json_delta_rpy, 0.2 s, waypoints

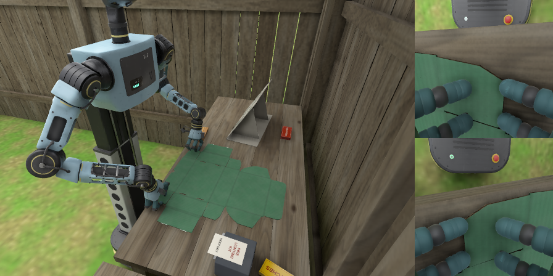R 241 -162 4, -1 37 -93, -2 93 37, 23, tips 19 -21 110, 19 18 109, -19 18 109, -19 -21 110. L 231 202 3, 1 -36 -93, -2 93 -36, 23, tips 19 21 111, 19 -18 109, -19 -18 109, -19 21 111. Base. Camera 715 -742 808, -32 76 -56, 92 39 -1

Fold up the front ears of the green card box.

{"right": {"position": {"x": 0.4, "y": 8.0, "z": 21.8}, "rotation": {"roll": 0.3, "pitch": 0.0, "yaw": 0.0}, "grip": 0.18, "thumb": {"thumb_x": 0.0, "thumb_y": 2.0, "thumb_z": -0.7}, "index": {"index_x": 0.0, "index_y": -1.0, "index_z": 0.0}, "middle": {"middle_x": 0.0, "middle_y": -1.0, "middle_z": 0.0}, "ring": {"ring_x": 0.0, "ring_y": 1.9, "ring_z": -0.6}}, "left": {"position": {"x": 0.4, "y": -8.1, "z": 20.8}, "rotation": {"roll": -0.4, "pitch": 0.1, "yaw": 0.0}, "grip": 0.19, "thumb": {"thumb_x": 0.0, "thumb_y": -2.0, "thumb_z": -0.8}, "index": {"index_x": 0.0, "index_y": -0.3, "index_z": 0.1}, "middle": {"middle_x": 0.0, "middle_y": -0.3, "middle_z": 0.1}, "ring": {"ring_x": 0.0, "ring_y": -2.2, "ring_z": -0.7}}}
